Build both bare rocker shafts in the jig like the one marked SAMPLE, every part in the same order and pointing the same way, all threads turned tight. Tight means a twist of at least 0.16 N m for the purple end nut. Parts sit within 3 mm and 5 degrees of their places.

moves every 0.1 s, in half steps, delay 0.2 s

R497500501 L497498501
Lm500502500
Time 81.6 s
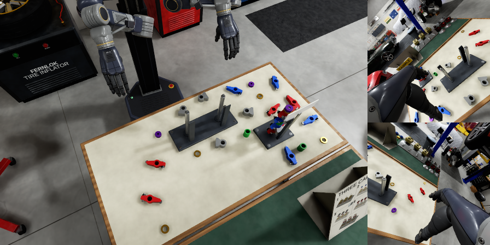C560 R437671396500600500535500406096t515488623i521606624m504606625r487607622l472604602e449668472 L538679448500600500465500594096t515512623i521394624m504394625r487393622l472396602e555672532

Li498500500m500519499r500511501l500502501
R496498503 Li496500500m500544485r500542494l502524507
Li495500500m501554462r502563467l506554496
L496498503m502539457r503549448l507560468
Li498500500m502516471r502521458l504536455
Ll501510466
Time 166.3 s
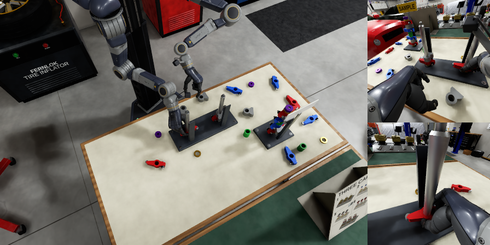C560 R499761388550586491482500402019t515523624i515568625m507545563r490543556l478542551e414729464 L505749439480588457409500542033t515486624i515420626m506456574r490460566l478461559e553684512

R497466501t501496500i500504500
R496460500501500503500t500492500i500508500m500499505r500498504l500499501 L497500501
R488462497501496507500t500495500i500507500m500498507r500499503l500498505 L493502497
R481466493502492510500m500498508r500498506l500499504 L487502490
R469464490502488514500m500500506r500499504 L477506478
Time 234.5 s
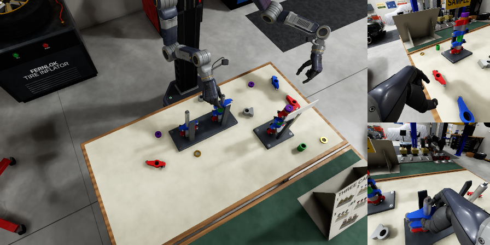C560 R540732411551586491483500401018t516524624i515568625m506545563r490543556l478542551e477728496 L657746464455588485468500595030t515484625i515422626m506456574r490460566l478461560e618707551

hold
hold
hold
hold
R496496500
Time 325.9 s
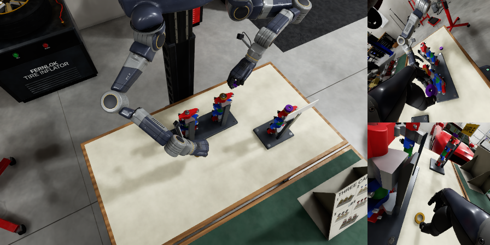C560 R512756361496599517598500522033t515514624i515580626m506544574r490541566l479539560e426689383 L554712425501600500570499571026t515475624i524434626m506435625r490457556l478458551e628668496

L470474470499466502500
L472476471499468502500
L473478474500472500500
L474480476500474500500e488476422
L478486481500478500500
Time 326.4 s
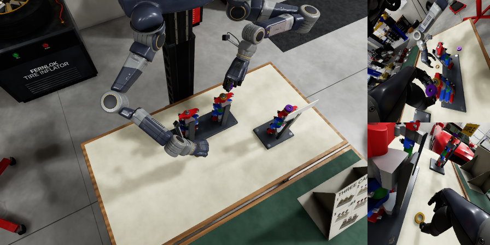C560 R512756361496599517598500522033t515514624i515580626m506544574r490541566l479539560e426689383 L546705416501600500547500589026t515475624i524434626m506435625r490457556l478458551e628664473

L484492483500482500500
L486494487500484500500
L489500490500488500500
L492506494498492499500
L496506498
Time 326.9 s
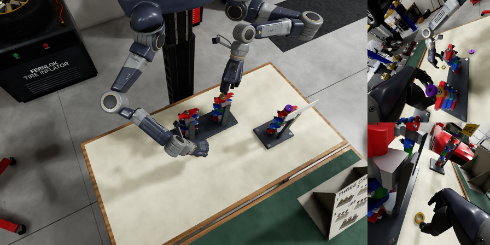C560 R512756361496599517598500522033t515514624i515580626m506544574r490541566l479539560e426689383 L542702411501600500532500595026t515475624i524434626m506435625r490457556l478458551e625661461

hold
Lt502484496i498510497
hold
hold
hold
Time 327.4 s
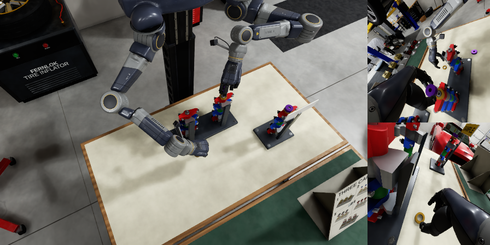C560 R512756361496599517598500522033t515514624i515580626m506544574r490541566l479539560e426689383 L541703410501600500530500596026t515475625i524434625m506435625r490457556l478458551e624661458

L500510504501500503500
L500520504
L501526503
L501526503
L501520503
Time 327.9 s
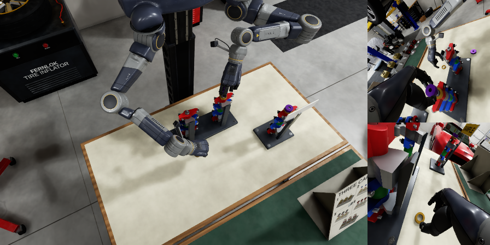C560 R512756361496599517598500522033t515514624i515580626m506544574r490541566l479539560e426689383 L541707411500600500530500596026t515476625i524434625m506435625r490457556l478458551e624664459

L501514503
L499508502
L499506502
hold
L500502504
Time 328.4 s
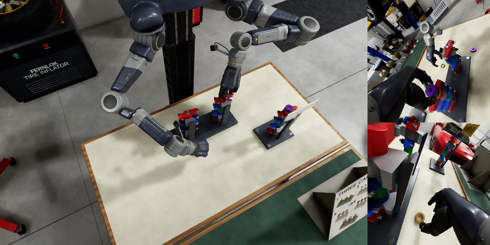C560 R512756361496599517598500522033t515514624i515580626m506544574r490541566l479539560e426689383 L541711411500600500530500596026t515475625i524434625m506435625r490457556l478458551e624667460

hold
hold
L498502504502522501500
L498504504502546501500e516478536
L500504504500562500500e517464539
L500504504500572500500e511460527
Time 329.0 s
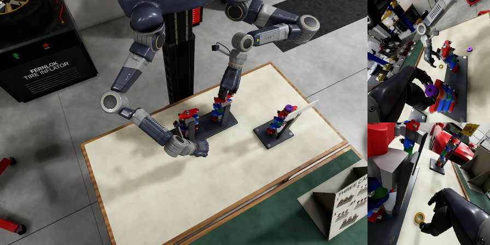C560 R512756361496599517598500522033t515514624i515580626m506544574r490541566l479539560e426689383 L541711411500600501545499589026t516475624i524434625m506435625r490457556l478458551e626665464

L498504504500576500500
L500502504499578502500
L500502504501582503500
L499502502501586503500
L498502504499588502500
